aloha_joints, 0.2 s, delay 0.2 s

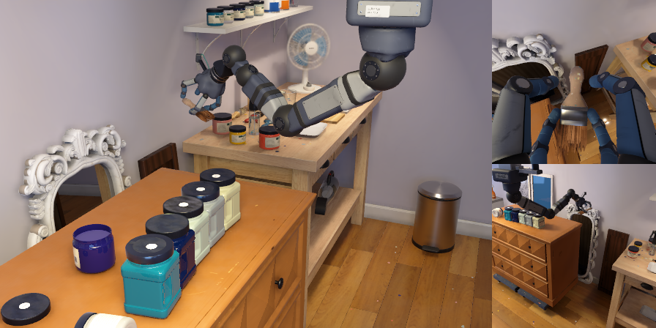R joints -58 51 82 -1 -84 136, 367 585 321, 40 63 -67, 35 -78 -53, 70, tips 0 -43 146, 43 0 147, 0 43 147, -43 0 147. Torso joints 556. Base. Camera -1354 32 775, 91 20 -35, 22 -98 0
[-1.007, 0.883, 1.428, -0.025, -1.474, 2.379, 0.47, 0.000, -0.043, 0.146, 0.043, 0.000, 0.147, 0.000, 0.043, 0.147, -0.043, 0.000, 0.147, 0.556, 0.000, 0.000, 0.000]

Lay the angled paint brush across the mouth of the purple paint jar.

[-1.008, 0.884, 1.427, -0.013, -1.474, 2.368, 0.37, 0.000, -0.044, 0.146, 0.044, 0.000, 0.146, -0.006, 0.034, 0.145, -0.033, 0.007, 0.144, 0.556, -0.005, 0.000, 0.003]
